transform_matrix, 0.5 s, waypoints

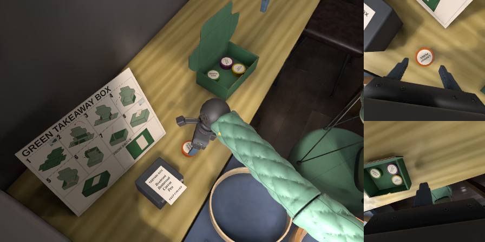R 671 -74 221, 0 0 -100, -28 -96 0, 0. L 725 533 75, 25 3 -97, 14 -99 0, 78. Camera 575 997 976, 21 -49 -84, -92 -39 0
right matrix: 0.960 -0.280 0.004 0.671 -0.280 -0.960 0.003 -0.074 0.003 -0.004 -1.000 0.221; gripper: 0.000
left matrix: 0.956 0.144 0.255 0.725 0.140 -0.990 0.035 0.533 0.257 0.002 -0.966 0.075; gripper: 0.078

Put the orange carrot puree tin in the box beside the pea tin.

left matrix: 0.956 0.144 0.254 0.740 0.139 -0.990 0.035 0.535 0.256 0.002 -0.967 0.018
